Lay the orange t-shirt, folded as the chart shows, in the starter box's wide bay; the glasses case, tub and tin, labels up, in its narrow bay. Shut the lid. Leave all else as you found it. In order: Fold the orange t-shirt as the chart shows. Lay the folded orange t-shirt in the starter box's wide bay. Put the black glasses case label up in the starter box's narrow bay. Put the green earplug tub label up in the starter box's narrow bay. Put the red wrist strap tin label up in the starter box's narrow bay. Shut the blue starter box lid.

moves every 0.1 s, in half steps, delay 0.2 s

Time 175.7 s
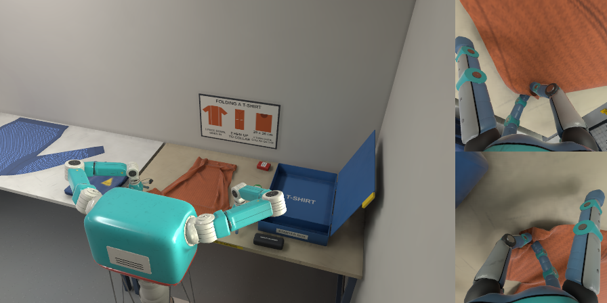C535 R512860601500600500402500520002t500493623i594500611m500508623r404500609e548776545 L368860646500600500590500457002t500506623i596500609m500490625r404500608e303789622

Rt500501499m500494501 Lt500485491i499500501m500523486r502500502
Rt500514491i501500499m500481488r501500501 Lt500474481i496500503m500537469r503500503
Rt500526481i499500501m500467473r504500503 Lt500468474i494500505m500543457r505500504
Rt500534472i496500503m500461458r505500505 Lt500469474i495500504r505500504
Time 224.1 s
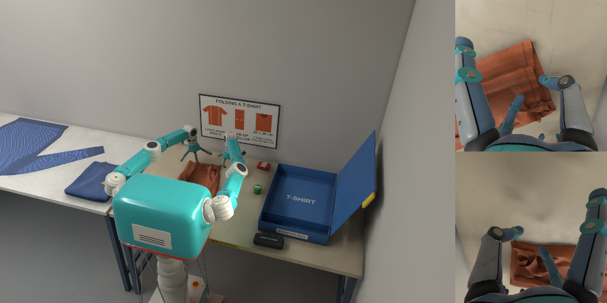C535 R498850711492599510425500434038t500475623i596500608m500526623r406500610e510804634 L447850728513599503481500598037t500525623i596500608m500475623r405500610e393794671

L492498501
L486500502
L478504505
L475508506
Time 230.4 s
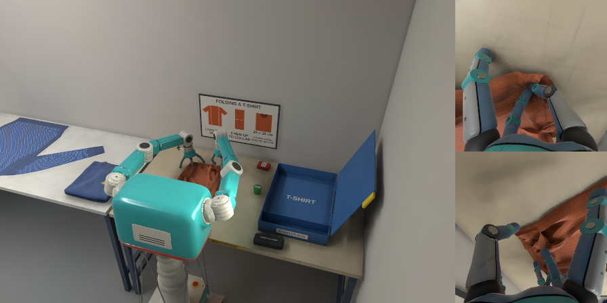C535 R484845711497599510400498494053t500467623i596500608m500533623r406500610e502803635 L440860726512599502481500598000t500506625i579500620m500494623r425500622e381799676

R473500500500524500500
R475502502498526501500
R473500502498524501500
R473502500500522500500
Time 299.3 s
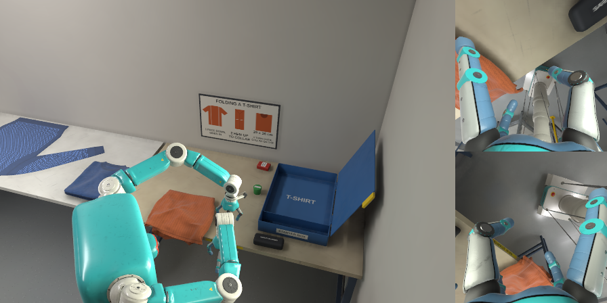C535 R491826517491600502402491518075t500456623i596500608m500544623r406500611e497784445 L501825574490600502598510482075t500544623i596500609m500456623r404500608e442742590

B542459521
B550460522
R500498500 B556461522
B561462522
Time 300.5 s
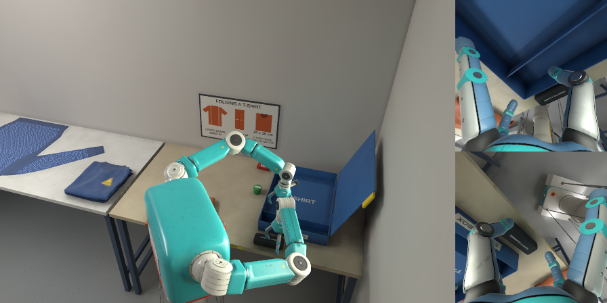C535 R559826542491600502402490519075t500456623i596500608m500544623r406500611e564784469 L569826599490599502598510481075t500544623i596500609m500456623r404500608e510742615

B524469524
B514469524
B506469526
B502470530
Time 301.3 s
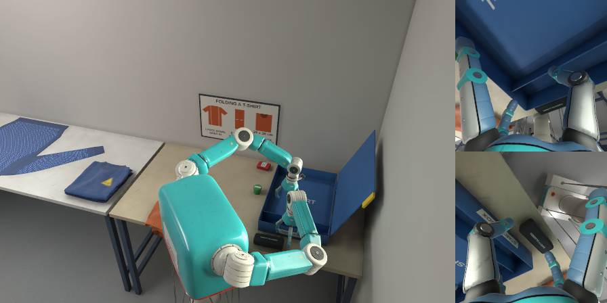C535 R568826551491600501401491514075t500456623i596500608m500544623r406500611e577784478 L575826608490599501599510486075t500544623i596500609m500456623r404500608e515742621

R494496504 L493496506 B506475550
B508477557
B509478566
B509480576
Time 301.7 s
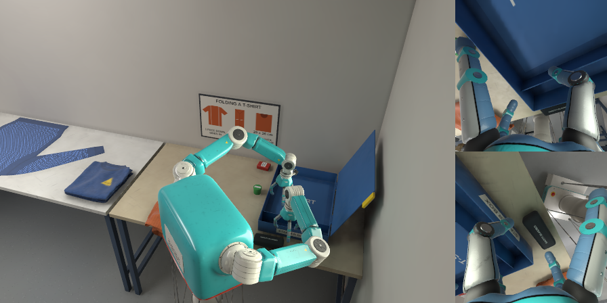C535 R566826561491600501400491503075t500456623i596500608m500544623r406500611e582784490 L566826618490599500599510497075t500544623i596500609m500456623r404500608e506742625

R496498502 L496498502 B510482581
B512485579
L501498498 B513488584
R502498501 B514490592
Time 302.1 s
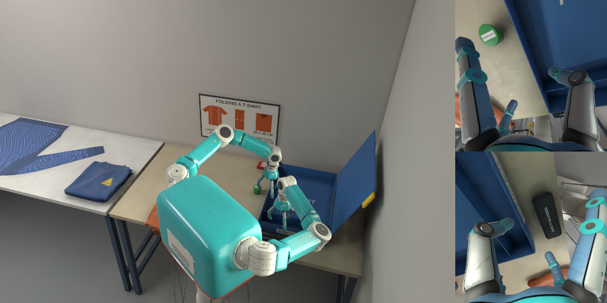C535 R559826575491600499401491487075t500456623i596500608m500544623r406500611e587784506 L550826632490600499599510513075t500544623i596500609m500456623r404500608e492742629

R494496503500498500500 L494498503500498500500 B516493593
B517497591
L502498499 B517500593
B518503592
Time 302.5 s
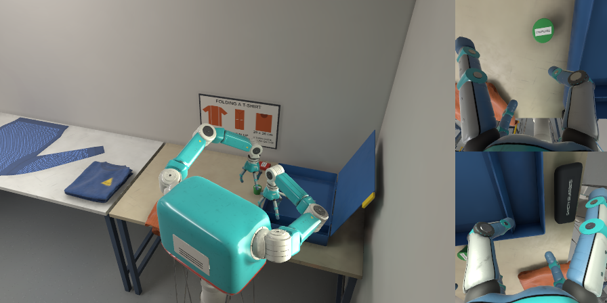C535 R545826597491600497409491461075t500456623i596500608m500544623r406500611e590784539 L521826649491599496591510539075t500544623i596500609m500456623r404500608e464742630

B518506586
B518509579
B518513571
R500498500 B517516560
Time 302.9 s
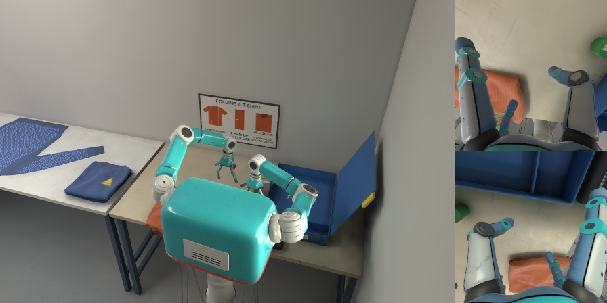C535 R527826614492600494422490439075t500456623i596500608m500544623r406500611e586784565 L490826658492599494578510562075t500544623i596500609m500456623r404500608e443742626

L502498500 B515519555
B514522552
B514525548
B513527545
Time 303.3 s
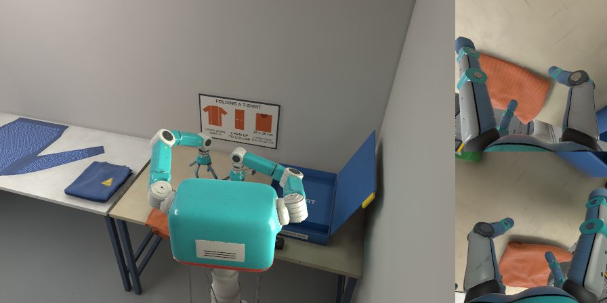C535 R503826628494600492442490419075t500456623i596500608m500544623r406500611e571784602 L456826660494599492558510581075t500544623i596500609m500456623r404500608e416742614

B513530541
B514532536
B514534531
L500498502 B514536527
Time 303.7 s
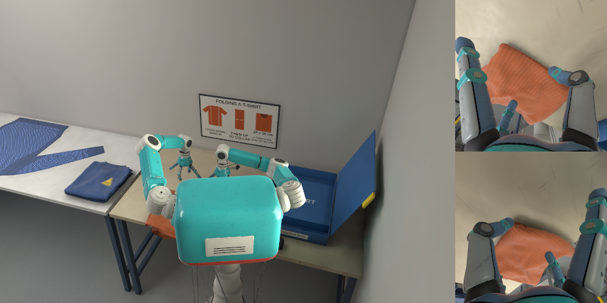C535 R485826633496600492459491409075t500456623i596500608m500544623r406500611e557784621 L432826656496599491541510591075t500544623i596500609m500456623r404500608e402742603

B513537521
R500498498500502500500 B511539514
L502498498500502500500 B510540507
B508542501
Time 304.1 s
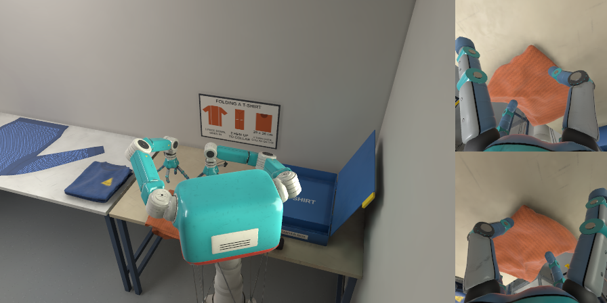C535 R472826636497600491471490405075t500456623i596500608m500544623r406500611e545784633 L416826652497599490529510595075t500544623i596500609m500456623r404500608e394742595

R502496499 B506543495
B504543492
hold
hold
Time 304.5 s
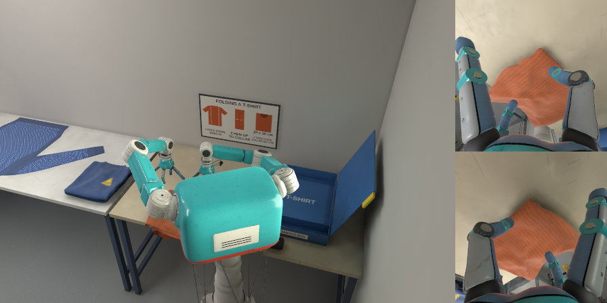C535 R469826638497600491473490404075t500456623i596500608m500544623r406500611e542784636 L413826652497599490527510596075t500544623i596500609m500456623r404500608e392742594

hold
hold
hold
hold
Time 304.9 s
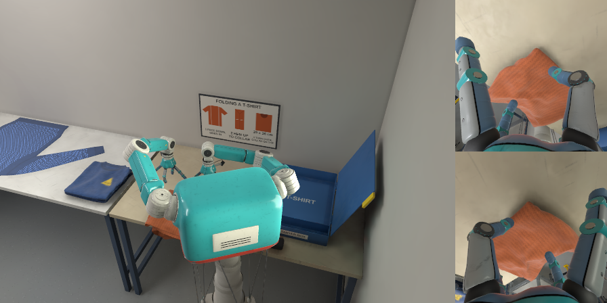C535 R471826638497600491471491405075t500456623i596500608m500544623r406500611e544784636 L415826653497599490529510595075t500544623i596500609m500456623r404500608e393742596

R500502500t500505500m500495500r497500498 L502502501t500495500m500505500 B500500500
R500510500498500501500 L504510501498500501500
R498520499496500501500t500505500m500495500 L501520502496500501500t500498500m500502500
R502532507494502500500t500504499m500494499r499500499 L512528509496502501500t500492499i499500500m500512498r502500502
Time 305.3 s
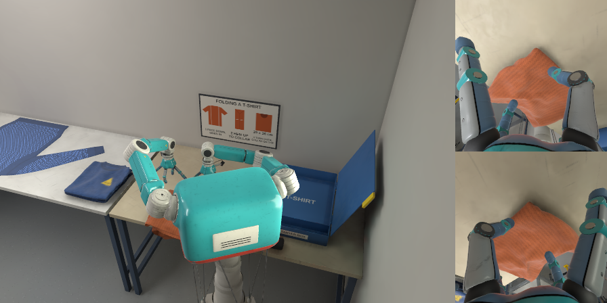C535 R470827637497599490472490405069t500459623i596500608m500542623r405500610e543785635 L415827652497599489528511595068t500541623i596500609m500459623r404500608e394743596

R502540509493502502500t500512498i497500503m500482496r503500502 L513538512493502502500t500499500i501500499m500502500r500500501
R501540504493502504500t500500501i501500500m500499500r499500500 L512540509493502504500t500490498i499500500m500514497r503500502
R498540499493502504500t500497501 L507540504493502502500t500502501i502500498m500496501r500500499
R498542501493502502500 L503540503493502502500i503500497r498500498
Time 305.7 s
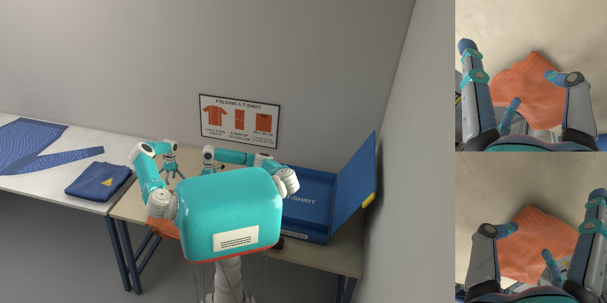C535 R471836639495599485470484406049t500468622i596500609m500530622r406500610e544789634 L418836655495599484530517594057t500536623i594500611m500466623r405500609e400752601

R497544503491500502500 L503544503493502502500t500505501i502500498m500493501r497500497
R498544501493500502500m500502500 L502544501493502502500
R501542498 L501542498r497500497
R501540496 L501542496i502500498
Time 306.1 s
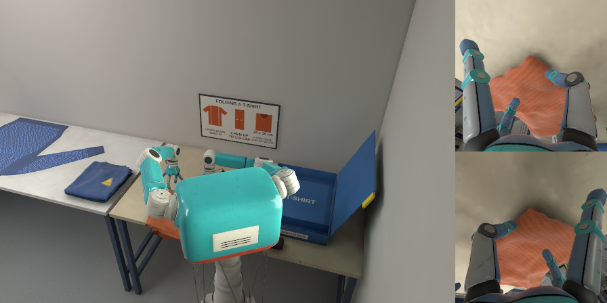C535 R470846640493597479470478407062t500462623i595500610m500538623r404500609e543794631 L418846656494597478531523592063t500538623i592500612m500462623r407500611e406762603

R501538498500500500500 L501538498i502500498r497500497
R499534498 L501534498
R499524498 L501524498
R501514496 L501514496
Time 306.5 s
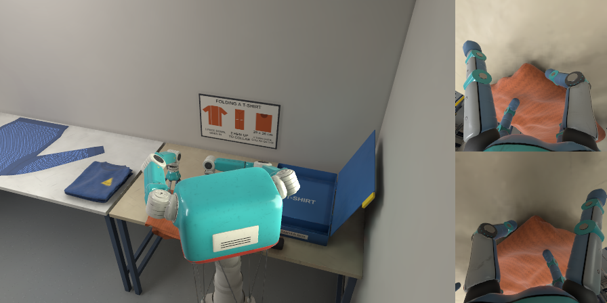C535 R470855640493597478470477407063t500462623i595500610m500538623r404500608e542798629 L418855656493597478531523592063t500538623i590500614m500462623r407500612e409770603

L501504498i504500497
R501500498 L501500498
hold
Li503500497
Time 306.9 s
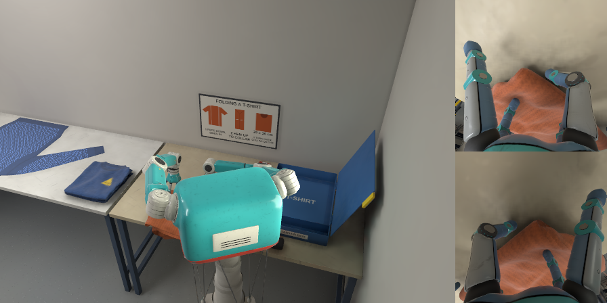C535 R470857639493597478470477407063t500462623i595500610m500538623r404500608e542799629 L418857656493597478531523592063t500538623i591500613m500462623r408500612e410771603

Li503500497
R501498498 L501500498i503500497
R501502498 L501502498
R501504498 L501502498
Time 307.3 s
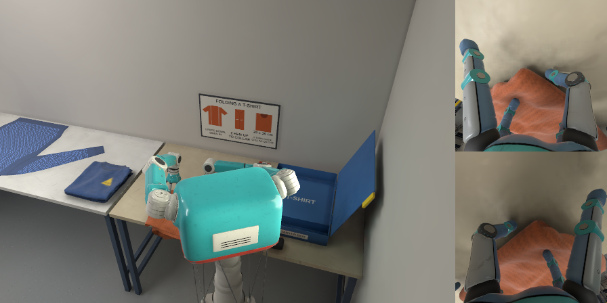C535 R470857640493597478470477407063t500462623i595500610m500538623r404500608e542799629 L418857655493597478531523592063t500538623i593500612m500462623r408500612e410772603

R502502499 L501502498
hold
R500498500
L500496500
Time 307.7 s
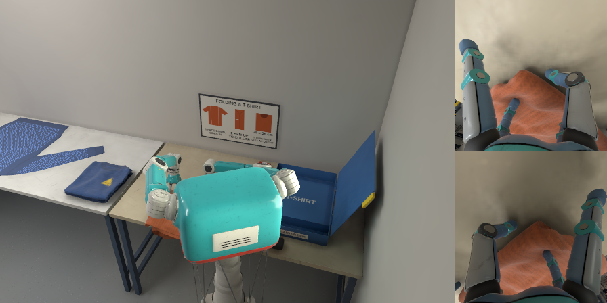C535 R470858639493597478470477407063t500462623i595500610m500538623r404500608e542799628 L418859655493597478531523592063t500538623i593500611m500462623r408500612e411773603

hold
R501498498
Rt500499500
L501498498
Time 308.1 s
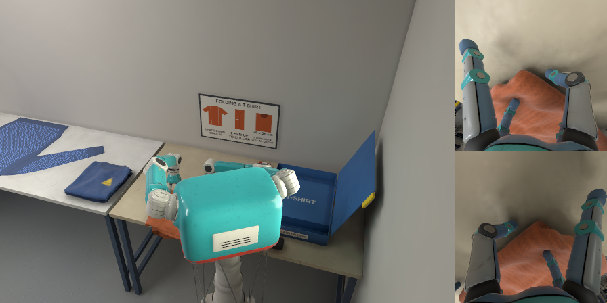C535 R470858640493597478470477407063t500462623i595500610m500538623r404500608e542799628 L418858655493597478531523592063t500538623i593500611m500462623r408500612e411773603

L501500498
hold
hold
Rt500499500
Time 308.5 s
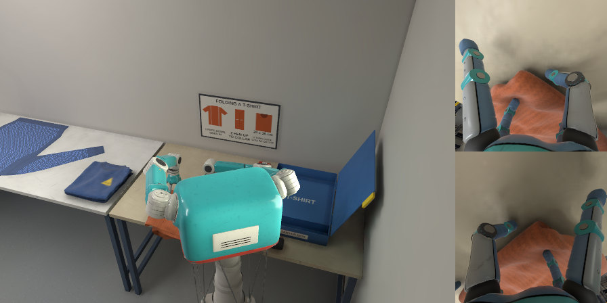C535 R470858640493597478470477407063t500462623i595500610m500538623r404500608e542799628 L418859655493597478531523592063t500538623i593500611m500462623r408500612e411773603

hold
hold
L501498498
hold
L501500498
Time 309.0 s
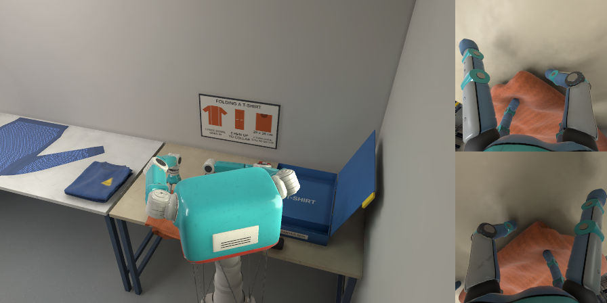C535 R470858640493597478470477407063t500462623i595500610m500538623r404500608e542799628 L418859655493597478531523592063t500538623i593500611m500462623r408500612e411773603

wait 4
L501500498
hold
hold
R499498496t500503500i501500499m500496500 L499500496t500496500i503500497m500504500
R498498493t500505500m500495500 L498500493t500495500m500505500
R498498491m500495500 L498500491m500505500
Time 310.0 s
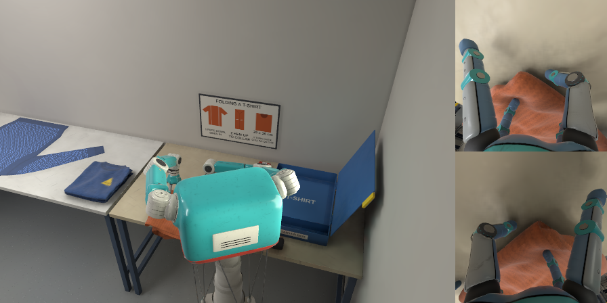C535 R470858640493597478470477407063t500462623i595500610m500538623r404500608e542799628 L418859655493597479531522593063t500538623i593500611m500462623r408500612e411773603

R498498493t500505500m500495500 L498498491t500495500m500505500
R500496494t500505500m500495500 L498498491t500496500m500505500
R500496494t500505500m500495500 L498496491t500496500m500505500
R498498493t500505500m500495500 L498496491t500496500m500505500
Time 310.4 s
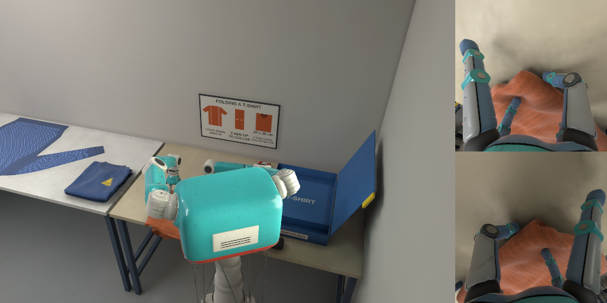C535 R469858638493597478470477407052t500467623i595500610m500533623r404500608e542800628 L418860654493597478531523592051t500532623i593500612m500467623r408500612e409772603

R498498491t500505500m500495500 L498496493t500496500m500505500
R498496491t500505500m500495500 L500498494t500496500m500505500
R500496494t500505500m500495500 L500496494t500496500m500505500
R498498493t500505500m500495500 L498496491t500496500m500505500
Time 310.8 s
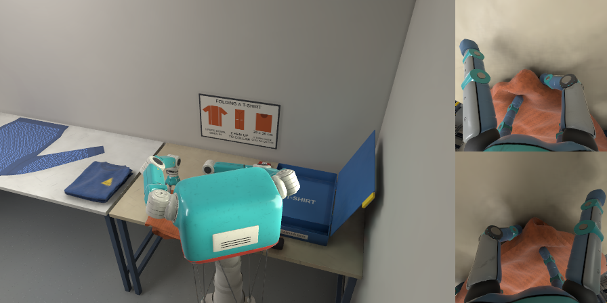C535 R469858637493597478470477407040t500474623i595500610m500527623r404500608e542800628 L417859653493597478531523592041t500527623i593500612m500473623r408500612e407771603

R498498493t500505500m500495500 L498498493t500496500m500505500
R498498491t500505500m500495500 L498498493t500495500m500505500
R500498492t500505500m500494500 L498498491t500495500m500505500
R500498494t500505500m500494500 L498496491t500495500m500506500
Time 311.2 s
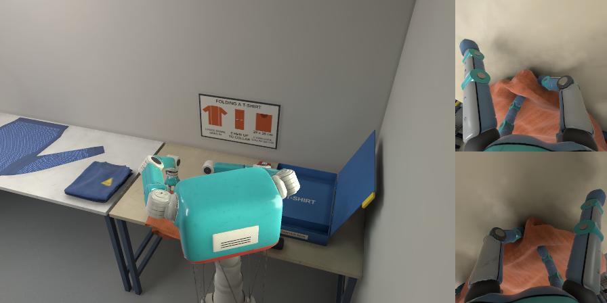C535 R468858636493597478470477407030t500479623i595500610m500523623r404500608e542800628 L417859652493597478531523592032t500522623i593500612m500478623r408500612e405770602

R498498493t500505500m500494500 L498498493t500495500m500506500
R498498491t500506500m500493500 L498498493t500495500m500506500
R498498491t500506500m500493499 L498498491t500495500m500507499
R500498494t500506499m500492499 L498498493t500494500m500507499
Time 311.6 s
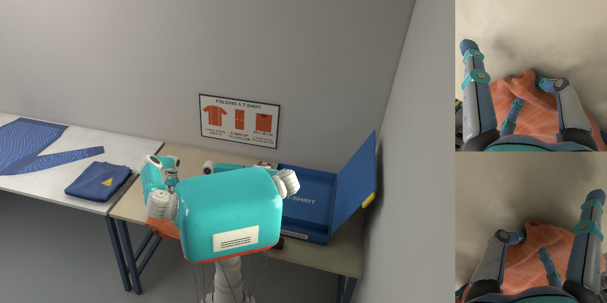C535 R468858634493597478470477407020t500484624i595500610m500518624r404500608e542801627 L416859650493597478531523592022t500517623i593500612m500482624r408500612e404768602

R498498493t500507499m500492499 L498498493t500494499m500507499
R498498493t500507499m500492499 L498498491t500493499m500507499
R498498491t500507497m500489495 Lt500496499m500506499
Rt500520488i499500500m500472482r503500503 L499500496t500487493i502500498m500519489r497500498
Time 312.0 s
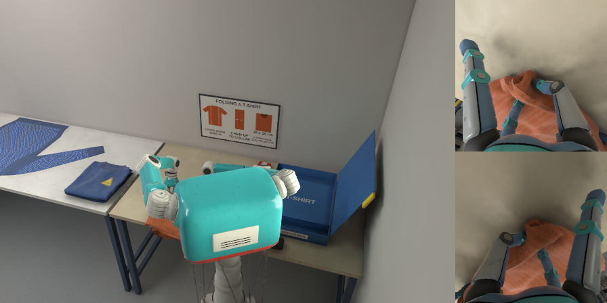C535 R468858633493597478470477407013t500488625i595500610m500514625r404500608e542801627 L416859649493597479531523592014t500513624i593500612m500486625r408500612e402767602

Rt500529479i497500503m500461467r505500504 L499500496t500476484i499500500m500533475r499500500
R501500498t500531475i495500504m500459462r505500504 Lt500469476i497500502m500540462r503500502
Rt500530476i495500504m500460463r505500504 Li496500503m500538465r506500504
Ri495500504r505500504 Lt500472478i497500502r506500504
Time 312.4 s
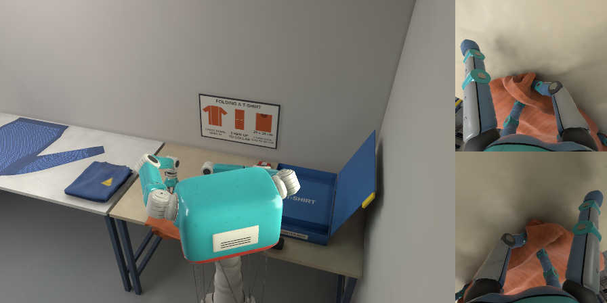C535 R467858633493597478470477407006t500491624i592500613m500510624r407500611e542801627 L416859648493597478531523592007t500510623i590500613m500490623r407500611e402767602

Ri495500503r505500504 Lr503500502
Ri497500502r506500504 Li499500500
Ri498500501r506500504
Ri496500502r506500504 Lr498500499
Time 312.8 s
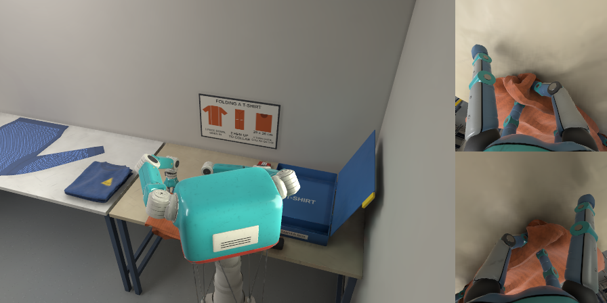C535 R467858633493597478470477407005t500491623i585500617m500510623r412500615e542801627 L416859648493597478531523592006t500509623i584500618m500490623r417500619e402767602

Rr506500503
Ri496500502
Ri496500502
Ri496500502r504500502
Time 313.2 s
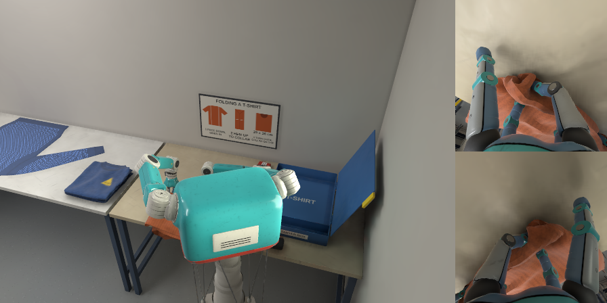C535 R467858633493597478470477407005t500491623i582500619m500510623r419500619e542801627 L416859648493597478531523592006t500509623i581500620m500490623r416500618e402767602

Ri496500502r505500502
hold
Ri497500501
hold
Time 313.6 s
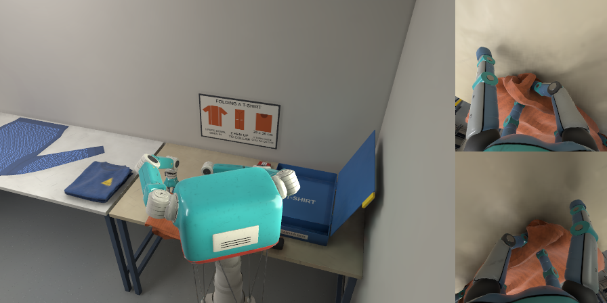C535 R467858633493597478470477407005t500491623i578500621m500510623r422500621e542801627 L416859648493597478531523592006t500509623i581500620m500490623r415500618e402767602

hold
hold
hold
hold
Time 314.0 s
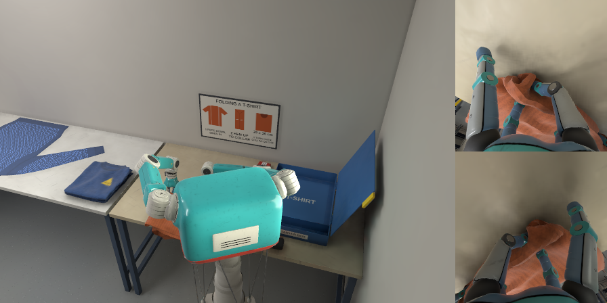C535 R467858633493597478470477407005t500491623i575500622m500510623r424500621e542801627 L416859648493597478531523592006t500509623i581500620m500490623r415500618e402767602

hold
hold
hold
hold
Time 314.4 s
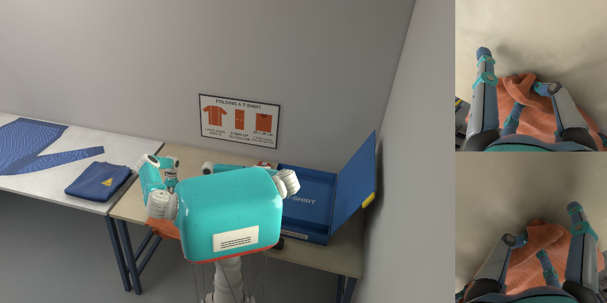C535 R467858633493597478470477407005t500491623i575500622m500510623r424500621e542801627 L416859648493597478531523592006t500509623i581500620m500490623r415500618e402767602

hold
hold
hold
R502496499 L501496498
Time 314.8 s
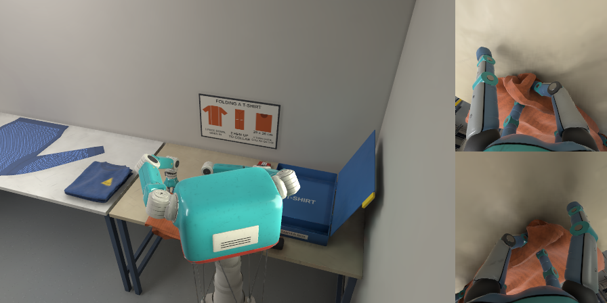C535 R467858633493597478470477407005t500491623i575500622m500510623r424500621e542801627 L416859648493597478531523592006t500509623i581500620m500490623r415500618e402767601

R502492499 L501490498
R502484499 L499482498
R502474499 L498474499
R500468500 L498466499
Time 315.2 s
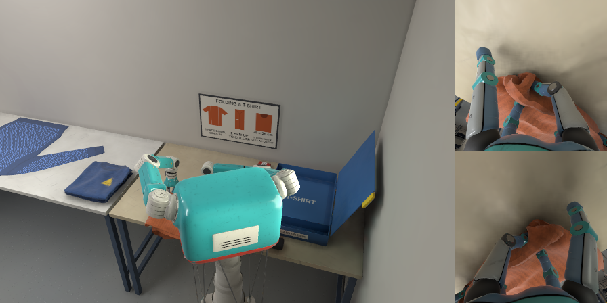C535 R467857632493597478470477407005t500491623i575500622m500510623r425500621e542800628 L416858648493597478531523592006t500509623i581500620m500490623r415500618e401765601

R501464498 L498462499
R503462497504500499500 L501460498504500499500
R503462497507500498500 L501460498507500498500
R501462496509500496500e501490504 L499460498509498498500e482458491
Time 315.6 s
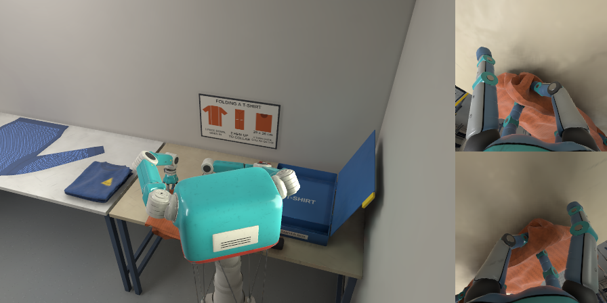C535 R468851633493597479470477407005t500491623i575500622m500510623r425500621e542798629 L416852649493597478531523592006t500509622i581500620m500490623r415500618e400761601

R499462498509500496500m500462464e497480510 L497460495509498498500
R501462496509500498500e499474512 L499460496509500496500
R503462497509500498500 L499462498509500496500
R501462496509500496500 L499462498509500498500
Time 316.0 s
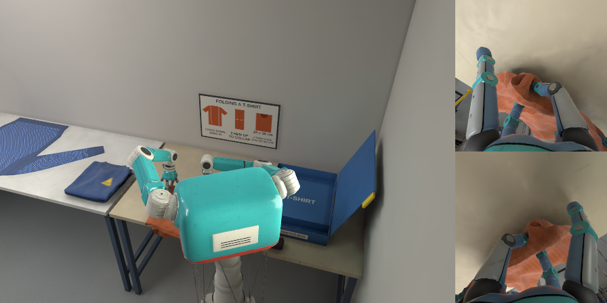C535 R468842632495599486469485406005t500491623i575500622m500509623r425500621e542793632 L415843648495599485531516594005t500509622i581500620m500490623r415500618e394750598

R501464496509500496500 L499462496509500498500
R501468496507500498500 L499464496507500496500
R501472496505500497500 L499470498507500498500
R501478496504500499500 L499478498504500499500
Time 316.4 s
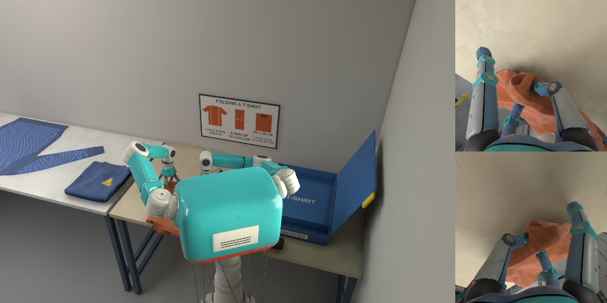C535 R468835632497600492469492405005t500491624i575500622m500509623r425500621e542789633 L415835648497600492531508595005t500509623i581500620m500490623r415500618e390744595

R501484496 L499486498502500499500
R502492499502500499500
hold
R501498498500500500500 L501496498
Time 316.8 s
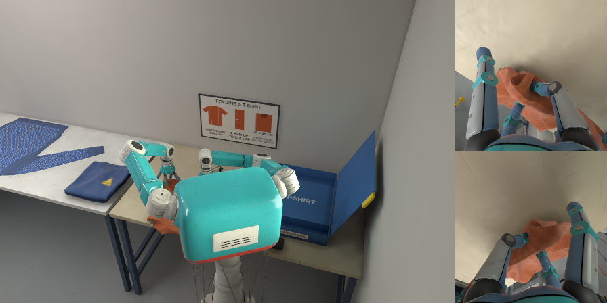C535 R468831632498600495469495405005t500491624i575500622m500509623r424500621e541788634 L415831648499600495531505595005t500509623i581500620m500490623r415500618e389742594

R501496498
hold
hold
hold
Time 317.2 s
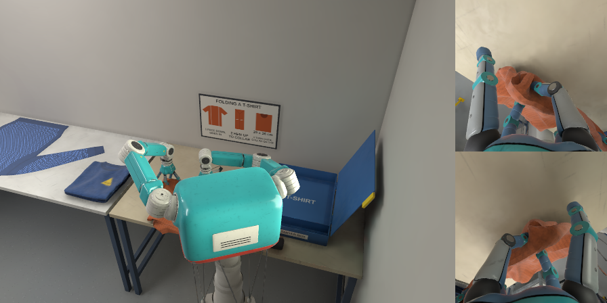C535 R468831632498600495469495405005t500491624i575500622m500509623r424500621e541788634 L415831648499600495531505595005t500509623i581500620m500490623r415500618e389741594

hold
hold
hold
hold
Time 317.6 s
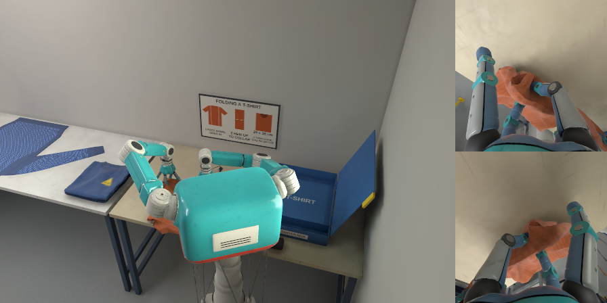C535 R468831632498600495469495405005t500491624i575500622m500509623r424500621e541788634 L415831648499600495531505595005t500509623i581500620m500490623r415500618e389741594

hold
hold
hold
hold
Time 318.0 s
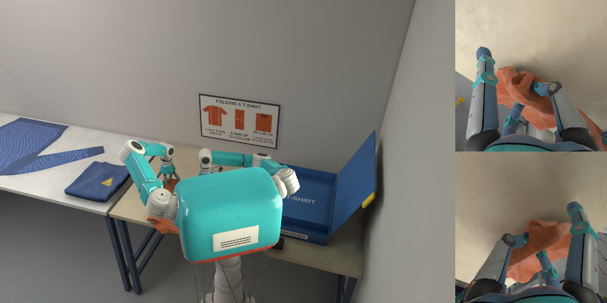C535 R468831632498600495469495405005t500491624i575500622m500509623r424500621e541788634 L415831648499600495531505595005t500509623i581500620m500490623r415500618e389741594

hold
hold
hold
hold
